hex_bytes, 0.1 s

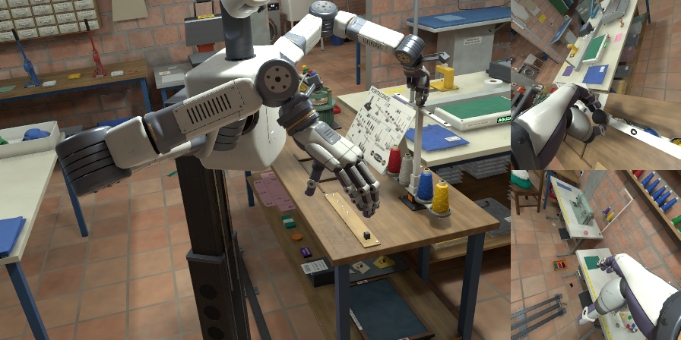R 105 415 717, 0 100 -1, 83 0 -56, 96, tips 15 -12 123, 21 106 124, 4 106 125, -13 107 122, -28 104 102. L 517 562 1590, 0 100 0, -53 0 -85, 33, tips 15 -23 124, 24 -71 126, 6 -71 125, -10 -40 66, -22 -39 60. Base. Camera 976, -4 44 90, 100 10 0

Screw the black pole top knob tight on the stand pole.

8008008008008008000008008008008008008008008008008008008008008008008008097FE800802838B6C8007CE80080085F7F380D841800800800800800800800800800800
